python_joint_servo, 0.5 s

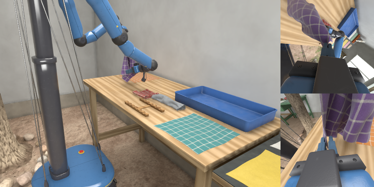R joints -3 26 34 64 -95 -125, 450 6 131, -35 88 -33, 93 37 0, 13. L joints 2 9 116 44 -110 46, 481 84 336, 12 -65 -75, 40 -66 64, 2. Torso joints 843. Base. Camera -301 -1316 478, 52 79 -32, 84 -54 1
right.servo_j([-0.059, 0.457, 0.585, 1.114, -1.660, -2.177])
right.gripper.move(0.013)
left.servo_j([0.036, 0.150, 2.021, 0.773, -1.922, 0.799])
left.gripper.move(0.002)
torso.move(0.843)
base.move(0.000, 0.000, 0.000)

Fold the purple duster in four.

right.servo_j([-0.059, 0.459, 0.582, 1.114, -1.659, -2.179])
right.gripper.move(0.000)
left.servo_j([0.036, 0.150, 2.022, 0.773, -1.922, 0.798])
left.gripper.move(0.000)
